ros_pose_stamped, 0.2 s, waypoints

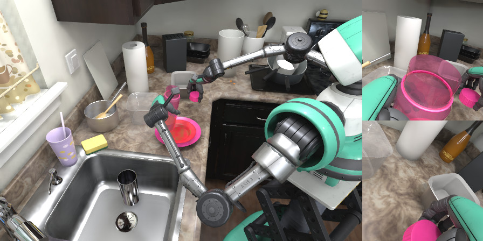R 594 106 1016, 2 3 -100, 100 -1 2, 51, tips 14 14 124, 21 79 125, 4 81 125, -13 74 121, -27 76 109. L 501 298 1087, 11 -75 -65, -99 -2 -15, 44, tips 14 -15 124, 21 -71 125, 4 -77 125, -12 -81 121, -28 -78 109. Camera -173 760 1669, 63 -47 -62, -59 -81 1
right_pose: {position: {x: 0.5945, y: 0.1060, z: 1.0160}, orientation: {x: -0.709, y: -0.705, z: -0.017, w: 0.003}}
right_gripper: {position: 0.0512}
right_thumb: {thumb_x: 0.0138, thumb_y: 0.0139, thumb_z: 0.1241}
right_index: {index_x: 0.0211, index_y: 0.0792, index_z: 0.1253}
right_middle: {middle_x: 0.0040, middle_y: 0.0811, middle_z: 0.1252}
right_ring: {ring_x: -0.0126, ring_y: 0.0741, ring_z: 0.1214}
right_little: {little_x: -0.0274, little_y: 0.0763, little_z: 0.1094}
left_pose: {position: {x: 0.5011, y: 0.2984, z: 1.0866}, orientation: {x: 0.625, y: -0.659, z: 0.343, w: 0.238}}
left_gripper: {position: 0.0438}
left_thumb: {thumb_x: 0.0143, thumb_y: -0.0150, thumb_z: 0.1236}
left_index: {index_x: 0.0206, index_y: -0.0710, index_z: 0.1247}
left_middle: {middle_x: 0.0044, middle_y: -0.0767, middle_z: 0.1253}
left_ring: {ring_x: -0.0123, ring_y: -0.0812, ring_z: 0.1215}
left_little: {little_x: -0.0276, little_y: -0.0781, little_z: 0.1093}

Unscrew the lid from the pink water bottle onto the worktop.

right_pose: {position: {x: 0.5995, y: 0.1111, z: 0.9693}, orientation: {x: -0.700, y: -0.715, z: 0.005, w: -0.001}}
right_gripper: {position: 0.0362}
right_thumb: {thumb_x: 0.0159, thumb_y: 0.0459, thumb_z: 0.1161}
right_index: {index_x: 0.0205, index_y: 0.0620, index_z: 0.1224}
right_middle: {middle_x: 0.0053, middle_y: 0.0690, middle_z: 0.1227}
right_ring: {ring_x: -0.0127, ring_y: 0.0702, ring_z: 0.1203}
right_little: {little_x: -0.0274, little_y: 0.0761, little_z: 0.1094}
left_pose: {position: {x: 0.4775, y: 0.3369, z: 1.0891}, orientation: {x: 0.668, y: -0.568, z: 0.385, w: 0.287}}
left_gripper: {position: 0.0287}
left_thumb: {thumb_x: 0.0123, thumb_y: -0.0440, thumb_z: 0.1177}
left_index: {index_x: 0.0206, index_y: -0.0575, index_z: 0.1218}
left_middle: {middle_x: 0.0039, middle_y: -0.0679, middle_z: 0.1233}
left_ring: {ring_x: -0.0117, ring_y: -0.0760, ring_z: 0.1206}
left_little: {little_x: -0.0255, little_y: -0.0750, little_z: 0.1094}
